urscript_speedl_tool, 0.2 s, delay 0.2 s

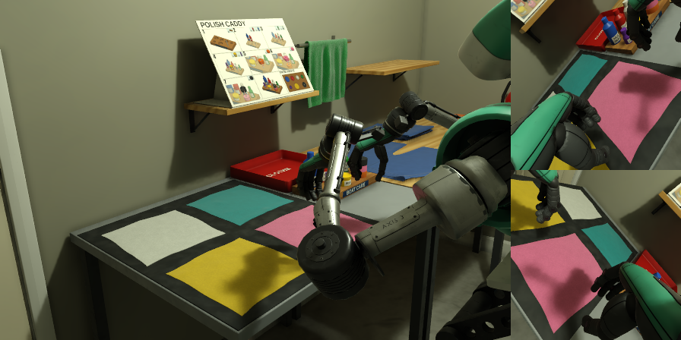R 295 412 1209, 0 100 -1, -93 0 37, 39, tips 15 20 124, 21 74 125, 4 74 125, -12 75 121, -28 77 109. L 153 415 1058, 1 100 0, 39 0 -92, 39, tips 15 -20 124, 21 -74 125, 4 -74 125, -12 -75 122, -28 -77 109. Base. Camera 1365, -1 30 95, 100 3 0

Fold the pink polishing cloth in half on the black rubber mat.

speedl(in_tool([0.003, -0.002, 0.085, 0.00, 0.00, 0.00]), a=5) # right
rq_move(151) # right
set_thumb([0.000, 0.000, 0.000]) # right
set_index([0.000, 0.000, 0.000]) # right
set_middle([0.000, 0.000, 0.000]) # right
set_ring([0.000, 0.000, 0.000]) # right
set_little([0.000, 0.000, 0.000]) # right
speedl(in_tool([0.000, 0.004, 0.082, 0.00, 0.00, 0.00]), a=5) # left
rq_move(150) # left
set_thumb([0.000, 0.000, 0.000]) # left
set_index([0.000, 0.000, 0.000]) # left
set_middle([0.000, 0.000, 0.000]) # left
set_ring([0.000, 0.000, 0.000]) # left
set_little([0.000, 0.000, 0.000]) # left
set_base([0.000, 0.000, 0.00])
